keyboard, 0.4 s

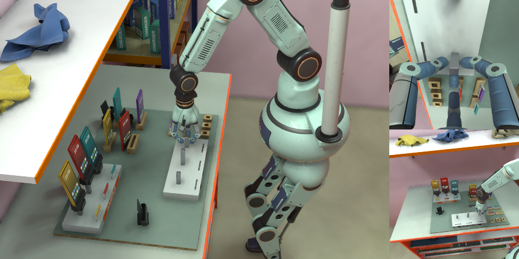R -27 1156 1364, 3 100 1, -81 2 59, 25, tips 0 -20 147, 17 11 147, -18 10 147. Base. Camera 1231, 0 63 77, 100 0 0

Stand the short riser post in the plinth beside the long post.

> r13 z4 thumb 0 1 1 index -1 -1 1
